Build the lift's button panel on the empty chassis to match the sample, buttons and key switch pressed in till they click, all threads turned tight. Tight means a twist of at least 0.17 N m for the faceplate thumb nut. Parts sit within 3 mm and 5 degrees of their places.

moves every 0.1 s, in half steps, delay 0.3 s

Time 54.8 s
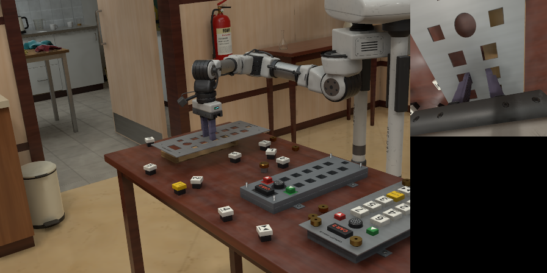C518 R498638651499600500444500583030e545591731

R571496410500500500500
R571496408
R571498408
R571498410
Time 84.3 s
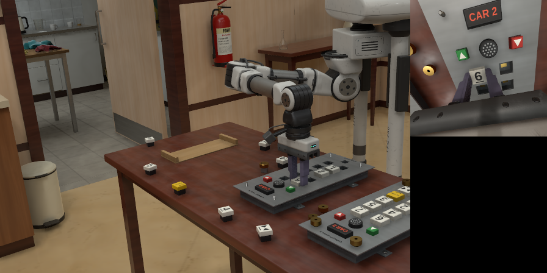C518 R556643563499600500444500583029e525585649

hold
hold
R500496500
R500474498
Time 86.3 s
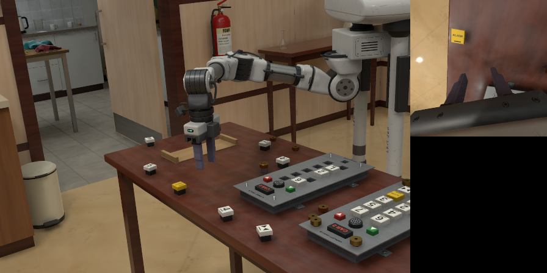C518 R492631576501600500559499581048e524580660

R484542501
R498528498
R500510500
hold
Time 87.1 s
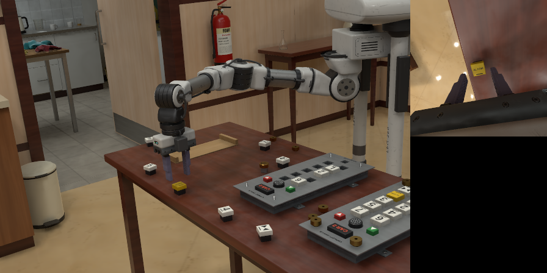C518 R475639579500600500581500558048e523585656

R500532500
R502518500
hold
R500500500
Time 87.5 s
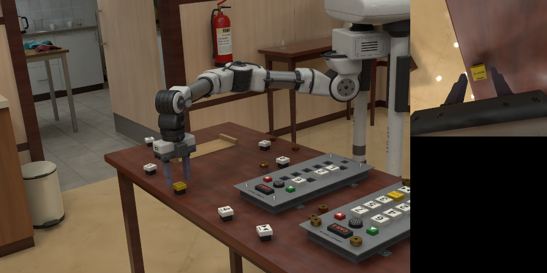C518 R474645579500600500582500558048e523588656

R500500500500500500474
R500500500
hold
hold
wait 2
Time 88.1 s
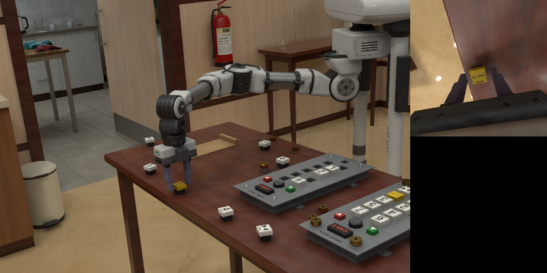C518 R474647579500600500582500558048e522589656

hold
hold
R500474500500500500504
R504444500500498500500
R524422502500490500500
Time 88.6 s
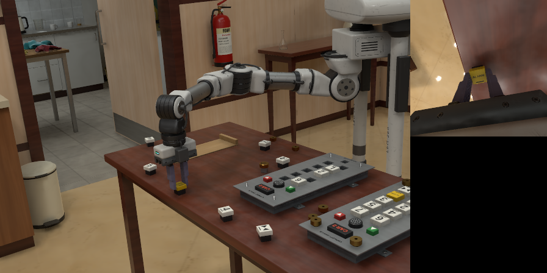C518 R474647579500600500582500558029e522589656

R551422506500478500500
R583448509500462500500
R611482513500450498500e503470562
R624498514500446498500
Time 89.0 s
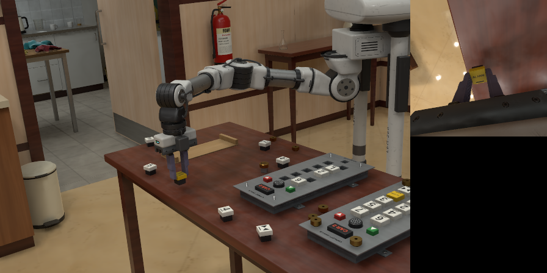C518 R477637579500600500580500560029e523584657

R628500513500444498500
R628500513500444498500
R628500513500444498500
R628500513500444498500
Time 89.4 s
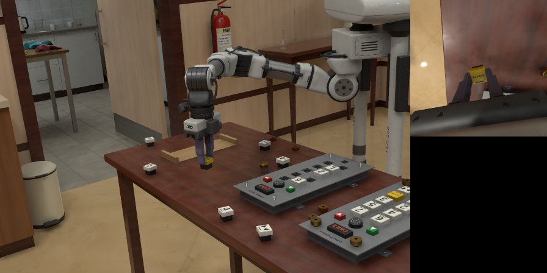C518 R498630582499600500556501583029e524577670

R628500513502444498500
R628500513502444498500
R628500513500444498500
R628502513500444498500
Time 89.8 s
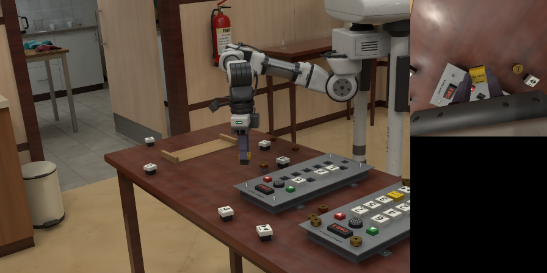C518 R526630585499600500517500599029e525575677

R625502512500444498500
R617506510500448498500
R603512509500456498490
R567528506500470498500
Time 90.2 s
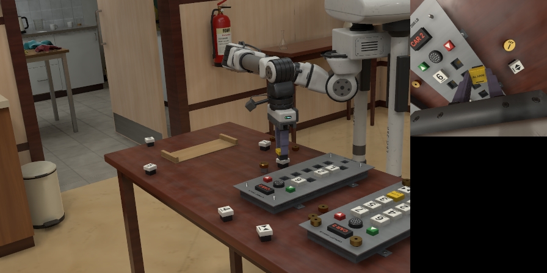C518 R553630589499600500475500597029e525575676

R532538501500486498500
R510528499
hold
hold
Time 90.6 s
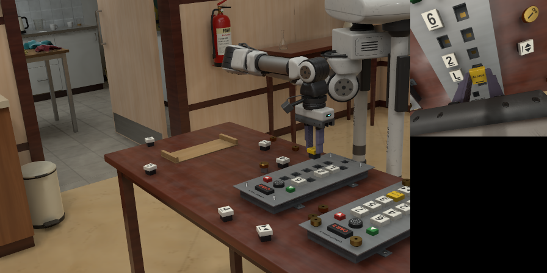C518 R574633592499600500446500584029e524576668

hold
R500500500
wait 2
R500504502
R500510502
R500514500
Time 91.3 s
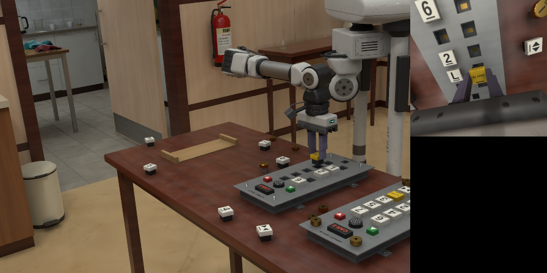C518 R575637592500600500445500583029e524578667

R500514500
R500514500
R500516500
R500520500
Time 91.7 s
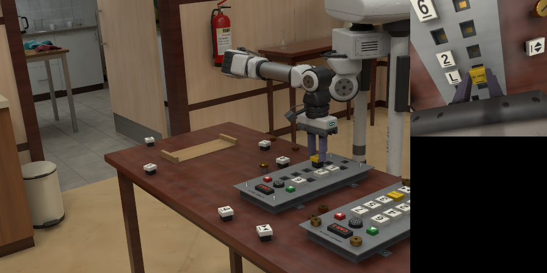C518 R575639592500600500445500583029e524578667

R500520500
R500518500
R500520500
R500526500
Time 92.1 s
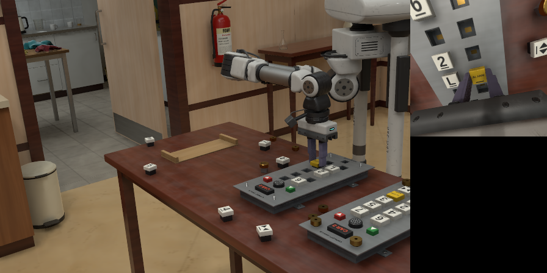C518 R575643592500600500445500583029e523580667

R500528500
R500530500
hold
hold
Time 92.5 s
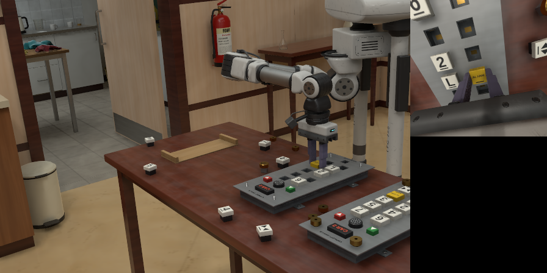C518 R575644592499600499445500583029e523580667

hold
R500512500
R500502500502500498510
R500500500
hold
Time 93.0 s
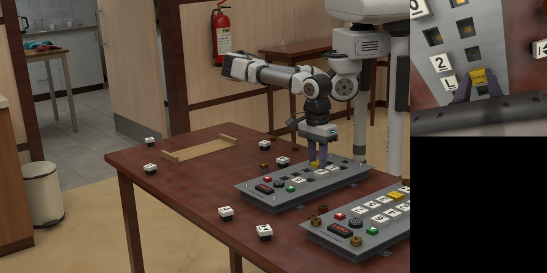C518 R575644592499600500445500583029e523581667

hold
hold
hold
R500496502
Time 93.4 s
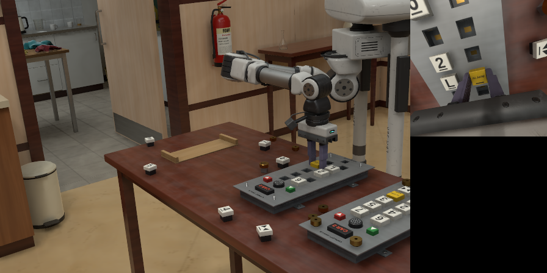C518 R575644592500600500445500583038e523581667

R500474500
R494450502500502502509
R474438520500510502500
R447440541500520500500
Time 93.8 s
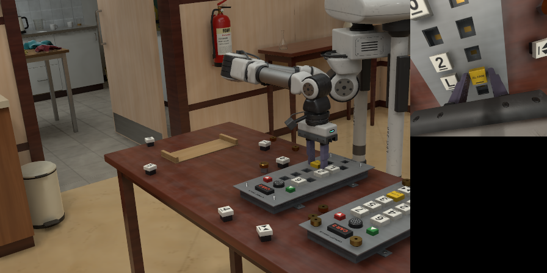C518 R575643592501600500445500583039e523581667

R423462561500530500500
R408488572500536500500
R402500576500538500500
R400502579500540500500
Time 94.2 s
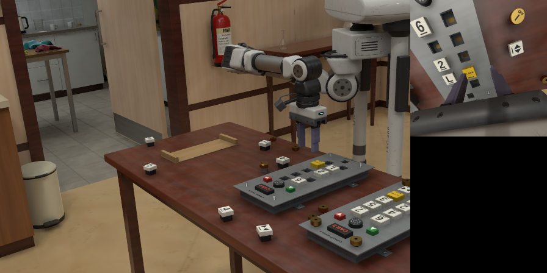C518 R567631598500600500454500589048e524576676

R402500578500540500500
R400500577502538500500
R400502577502538500500
R402502576500540502500
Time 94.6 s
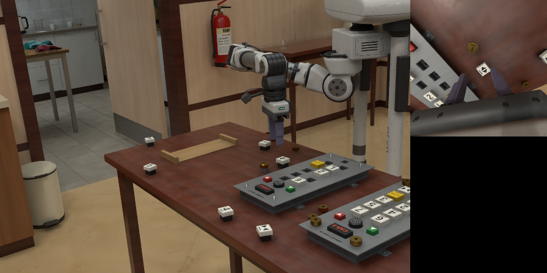C518 R545630614500600500482501598048e529579701

R402500576500540502500
R400500577502538502500
R400500577502538500500
R400500575500538500500
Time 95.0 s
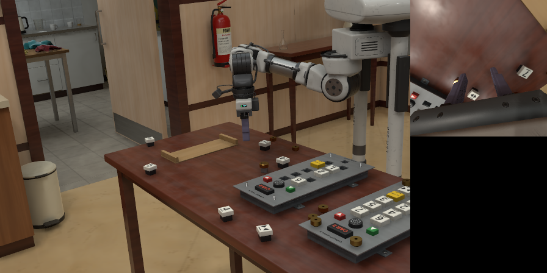C518 R523630630500600500511500599048e537582719

R402500574500540502500
R400500575500540502500
R400500577502538502500
R400502577502538500500
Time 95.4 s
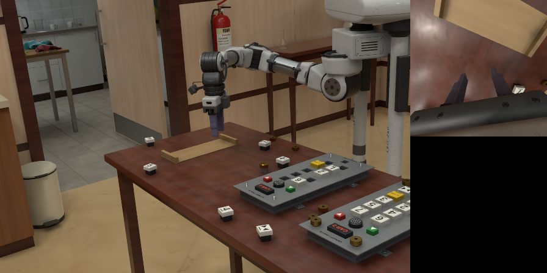C518 R502630647501600500539500592048e543583727

R400500575500538502500
R400500575500538502500
R400500575500538502500
R400502573502538502500
